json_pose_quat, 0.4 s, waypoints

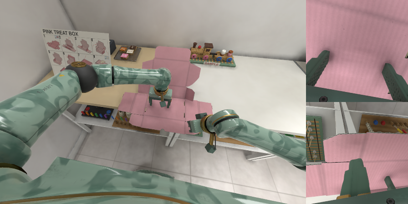R 390 -135 827, 34 24 -91, -37 92 10, 0. L 501 34 795, 1 0 -100, -1 100 0, 89. Base. Head 10 55. Camera 148 12 1330, 56 10 -82, 17 -99 0
{"right": {"position": [0.390, -0.135, 0.827], "rotation": [0.193, -0.176, 0.961, 0.089], "gripper": 0.000}, "left": {"position": [0.501, 0.034, 0.795], "rotation": [0.003, -0.004, 1.000, 0.000], "gripper": 0.089}, "base": [0.000, 0.000, 0.000], "head": [0.169, 0.967]}

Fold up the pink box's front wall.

{"right": {"position": [0.333, -0.099, 0.787], "rotation": [0.271, -0.213, 0.937, 0.062]}, "left": {"position": [0.501, 0.036, 0.785], "rotation": [0.002, -0.012, 1.000, -0.001], "gripper": 0.090}}
